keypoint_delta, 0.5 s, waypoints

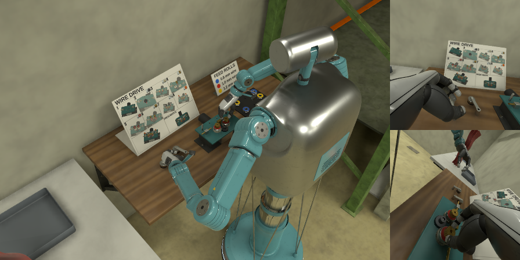R 153 1345 1335, 1 100 1, -87 1 -49, 8, tips 15 30 124, 16 64 125, 6 43 69. L -77 1304 1057, 34 67 66, 89 0 -46, 22, tips 15 -29 125, 24 -66 126, 6 -65 126. Base. Camera 1461, 0 73 68, 100 0 0

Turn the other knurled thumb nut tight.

R500500500493501477505500521t502514496i502486495m500500495 L500500500504501498496501502t500500500i500499500m500500500 B500500500
